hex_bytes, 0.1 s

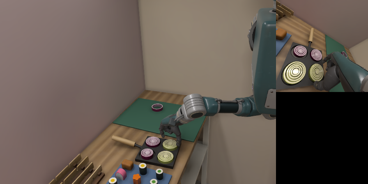R 81 614 790, -1 100 2, -67 -2 74, 44, tips 15 6 124, 15 87 125, 7 43 73, -10 40 65, -22 39 59. Base. Camera 660, -4 43 90, 100 9 0

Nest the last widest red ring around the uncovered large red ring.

7918957D38028037E387F800800800800800800800800800800800800800800800800800800
